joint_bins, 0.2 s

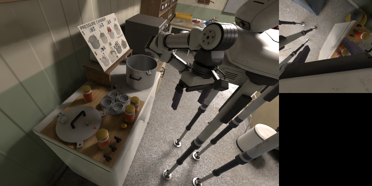R joints -9 113 -50 111 -55 108 2, 328 341 1202, -4 13 -99, 72 69 6, 110. Torso joints 612. Base. Camera 395 701 1528, 23 -68 -69, -91 -41 9

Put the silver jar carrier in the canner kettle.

128 128 128 128 128 128 128 255 128 144 153 132
